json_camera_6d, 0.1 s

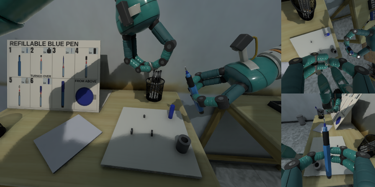R 126 5 256, -85 39 36, 12 -53 84, 9, tips 0 -15 130, 12 11 129, -12 11 130. L 31 -58 247, 36 81 46, 82 -5 -57, 1, tips 0 10 129, 12 -7 130, -12 -8 131. Base. Head 6 32. Camera 297, 0 -85 -52
{"right": {"position": [0.126, 0.005, 0.256], "rotation": [-0.521, -0.755, -0.399, 0.116, -0.526, 0.843], "gripper": 0.009, "thumb": [0.000, -0.015, 0.130], "index": [0.012, 0.011, 0.129], "middle": [-0.012, 0.011, 0.130]}, "left": {"position": [0.031, -0.058, 0.247], "rotation": [0.441, -0.579, 0.686, 0.823, -0.045, -0.567], "gripper": 0.001, "thumb": [0.000, 0.010, 0.129], "index": [0.012, -0.007, 0.130], "middle": [-0.012, -0.008, 0.131]}, "base": [0.000, 0.000, 0.000], "head": [0.101, 0.550]}

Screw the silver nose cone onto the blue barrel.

{"right": {"position": [0.121, 0.005, 0.257], "rotation": [-0.521, -0.755, -0.399, 0.116, -0.526, 0.842], "gripper": 0.000, "thumb": [0.000, -0.006, 0.125], "index": [0.012, 0.003, 0.125], "middle": [-0.012, 0.005, 0.127]}, "left": {"position": [0.058, -0.070, 0.222], "rotation": [0.290, -0.577, 0.763, 0.834, -0.239, -0.498], "gripper": 0.000, "thumb": [0.000, 0.009, 0.128], "index": [0.012, -0.006, 0.130], "middle": [-0.012, -0.005, 0.130]}, "base": [0.000, 0.000, 0.000], "head": [0.101, 0.550]}
